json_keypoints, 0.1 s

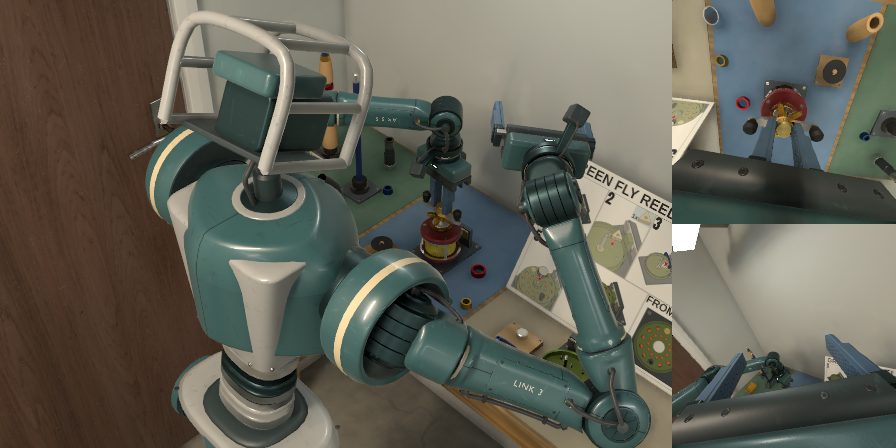R 410 -155 555, 72 69 -7, 68 -72 -14, 110. L 538 148 137, -1 0 -100, 9 100 0, 23. Base. Camera -534 -838 1336, 48 59 -65, 75 -66 -4
{"right": {"points": [323.3, -237.6, 563.6, 365.5, -107.9, 564.2, 453.8, -201.7, 546.2]}, "left": {"points": [540.1, 147.9, 257.4, 540.3, 169.2, 137.4, 536.3, 126.7, 137.4]}, "base": [0.0, 0.0, 0.000]}

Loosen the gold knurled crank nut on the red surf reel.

{"right": {"points": [323.2, -237.4, 563.6, 365.5, -107.7, 564.2, 453.7, -201.5, 546.2]}, "left": {"points": [540.3, 148.6, 257.5, 538.3, 158.4, 137.5, 538.8, 138.4, 137.5]}, "base": [-0.1, -0.1, 0.000]}
